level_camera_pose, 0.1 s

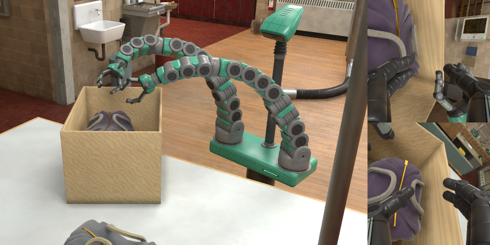R -352 727 2002, -29 47 -83, -80 -59 -5, 45, tips 0 -32 145, 12 31 146, -12 31 146. L -251 735 1943, -88 48 -2, -48 -87 11, 46, tips 0 32 145, 12 -31 147, -12 -31 147. Camera 1152, 1 41 91, 100 -3 0
R412682751471547417420441495045t500500500i500500500m500500500 L437684736412548498452413511046t500500500i500500500m500500500

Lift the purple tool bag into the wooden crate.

done
